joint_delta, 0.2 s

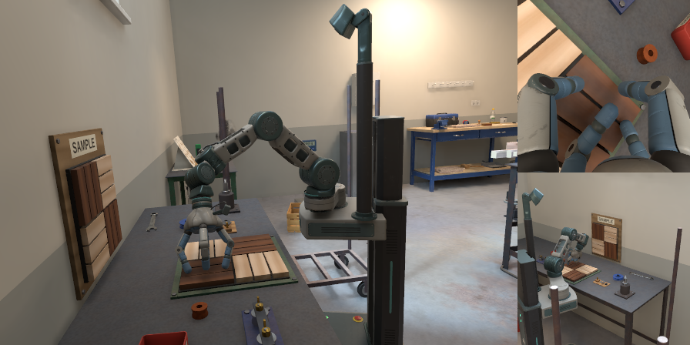R joints -77 49 40 88 -40 40 39, 410 532 51, -16 47 -87, 95 32 0, 81, tips 0 -50 159, 41 0 158, 0 50 158, 13 0 136. Torso joints 542. Base. Camera 98 1352 467, 18 -97 -19, -98 -17 -6

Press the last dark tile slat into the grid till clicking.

R488485522474511491518499t500501499i500500500m500500499r500500500 B500500500
